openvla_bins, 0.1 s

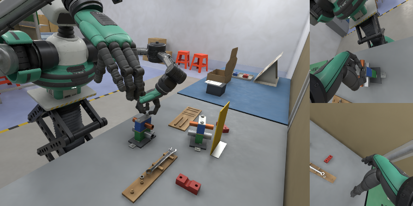R -76 -39 366, -6 91 41, 82 28 -51, 96, tips 15 -12 123, 21 106 124, 4 106 125, -13 107 122, -28 104 102. L -35 52 772, -6 91 41, 99 11 -11, 2, tips 18 -34 107, 19 -57 109, 6 -45 63, -10 -43 56, -22 -42 51. Base. Camera 483, 6 -91 -42

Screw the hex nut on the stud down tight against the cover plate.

128 128 128 128 128 128 255 128 128 128 128 128 128 128 128 128 128 128 128 128 128 128 127 128 128 124 167 147 0 128 128 128 128 128 128 128 128 128 128 128 128 128 128 128 128 128 128
